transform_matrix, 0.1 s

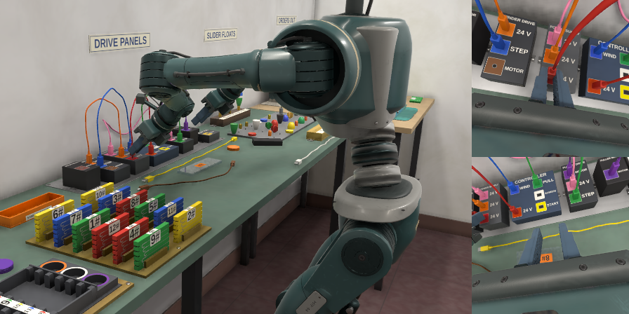R 514 -193 939, 70 0 -72, 0 -100 0, 28. L 612 -2 874, 70 -1 -71, -1 -100 1, 11. Base. Camera -257 1203 1282, 40 -87 -28, -90 -43 4
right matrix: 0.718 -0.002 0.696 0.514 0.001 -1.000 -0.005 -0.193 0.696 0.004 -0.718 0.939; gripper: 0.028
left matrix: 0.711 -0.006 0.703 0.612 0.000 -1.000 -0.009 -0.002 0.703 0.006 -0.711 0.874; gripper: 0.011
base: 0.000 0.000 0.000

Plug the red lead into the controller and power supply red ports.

right matrix: 0.718 -0.002 0.696 0.514 0.001 -1.000 -0.004 -0.193 0.696 0.004 -0.718 0.938
left matrix: 0.717 -0.006 0.697 0.612 0.000 -1.000 -0.009 -0.002 0.697 0.006 -0.717 0.861; gripper: 0.000
